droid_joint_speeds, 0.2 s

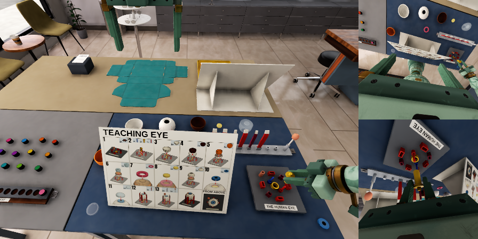R joints 45 87 -82 116 -110 27 -24, 361 -358 124, 39 38 -84, -70 71 -1, 24. L joints 130 17 -106 77 163 -115 95, 471 78 505, 0 0 -100, 0 -100 0, 110. Torso joints 423. Base. Camera 119 2 659, 67 2 -74, 3 -100 0

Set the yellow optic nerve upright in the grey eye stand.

[-0.23, -0.21, 0.02, -0.57, 2.44, -0.26, -2.88, 0.86, 0.00, 0.00, 0.00, 0.00, 0.00, 0.00, 0.00, 0.00, 0.000, 0.000, 0.000, 0.00]
